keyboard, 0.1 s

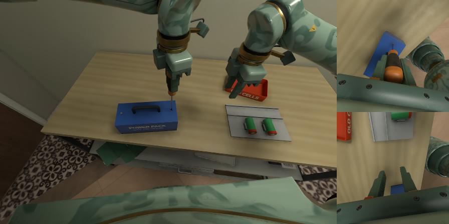R 212 330 299, 0 100 0, 8 0 -100, 34. L 11 287 285, 0 100 1, 36 1 -93, 28. Base. Camera 521, 0 84 54, 100 0 0

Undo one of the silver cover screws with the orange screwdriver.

L> d1 q12 x28
